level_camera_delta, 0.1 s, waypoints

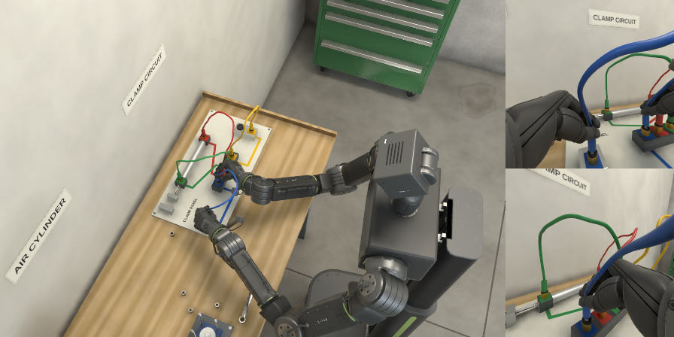R -140 1499 893, -74 66 13, -15 -35 92, 0, tips 13 30 106, 20 40 105, 7 44 107, -8 34 54, -18 33 48. L -169 1499 757, -3 66 75, 90 35 -27, 0, tips 12 -31 106, 20 -40 105, 5 -43 106, -9 -34 55, -18 -33 50. Base. Camera 1600, -1 85 52, 100 1 0

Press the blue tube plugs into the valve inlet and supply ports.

R498506501499500499500t504534483i495487494m497483490r500500498l501500498 L499506501499500500500t505466482i496512493m498518489r500500498l501500498 B500500500
